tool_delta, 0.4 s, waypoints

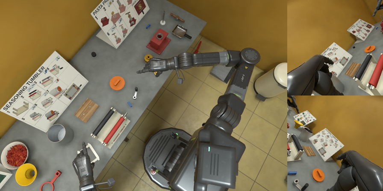R 18 979 419, -46 89 1, -89 -46 -1, 72, tips 15 -12 123, 16 105 124, 6 44 74, -10 40 66, -21 39 59. L -277 983 -4, -17 89 43, 33 46 -82, 72, tips 15 12 123, 15 -105 124, 6 -44 75, -10 -40 66, -21 -39 60. Base. Camera 1225, -1 96 29, 100 1 0

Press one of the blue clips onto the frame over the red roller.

R491497504500500501499t500500500i501500500m500499500r500500500l500500500 L504492503499500500499t500500500i500500501m500500500r500500500l501500500 B554433497
